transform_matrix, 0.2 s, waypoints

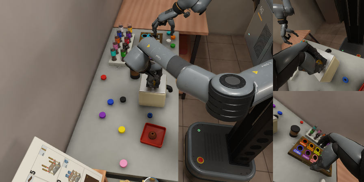R 489 -260 997, 1 0 -100, 100 -1 1, 73, tips 17 2 123, 28 91 125, 6 91 125, -13 40 67. L 506 97 974, 0 2 -100, 46 89 1, 16, tips 17 -29 123, 25 -61 124, 6 -63 124, -14 -43 56. Base. Camera 472 716 1642, 12 -64 -76, -99 -16 -2
right matrix: 0.006 1.000 0.013 0.489 1.000 -0.007 0.000 -0.260 0.000 0.013 -1.000 0.997; gripper: 0.073; thumb: 0.017 0.002 0.123; index: 0.028 0.091 0.125; middle: 0.006 0.091 0.125; ring: -0.013 0.040 0.067
left matrix: -0.888 0.459 -0.002 0.506 0.459 0.888 0.015 0.097 0.009 0.012 -1.000 0.974; gripper: 0.016; thumb: 0.017 -0.029 0.123; index: 0.025 -0.061 0.124; middle: 0.006 -0.063 0.124; ring: -0.014 -0.043 0.056
base: 0.000 0.000 0.000

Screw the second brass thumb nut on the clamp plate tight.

right matrix: 0.007 1.000 0.012 0.490 1.000 -0.007 0.002 -0.261 0.002 0.012 -1.000 0.997; thumb: 0.017 0.002 0.124; middle: 0.006 0.092 0.125
left matrix: -0.703 0.711 0.002 0.506 0.711 0.703 0.015 0.094 0.009 0.012 -1.000 0.974; gripper: 0.001; thumb: 0.014 -0.043 0.119; index: 0.025 -0.055 0.123; middle: 0.006 -0.057 0.122; ring: -0.013 -0.043 0.056
base: 0.000 0.000 -0.001
